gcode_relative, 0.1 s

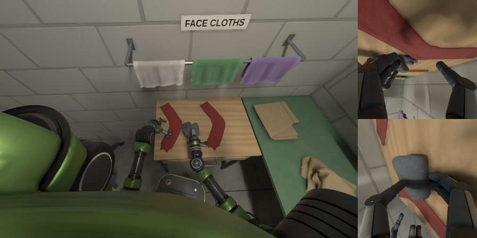R 446 11 839, 71 21 -67, -64 -19 -74, 46, tips 0 -32 145, 12 31 146, -12 31 147. L 443 180 870, 44 -47 -76, 78 63 6, 79, tips 0 49 146, 12 -47 147, -12 -47 147. Base. Head 14 60. Camera 96 16 1638, 49 12 -87, 24 -97 0

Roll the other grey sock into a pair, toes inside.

T1 G91 G1 X0.3 Y0.1 Z-0.7 A0.0 B0.0 C0.2 S44.9
T1 M100 (thumb) 0.0 2.1 0.0
T1 M100 (index) 0.0 -2.9 0.0
T1 M100 (middle) 0.0 -2.4 -0.2
T2 G91 G1 X0.0 Y0.0 Z0.0 A0.0 B0.0 C0.0 S79.3
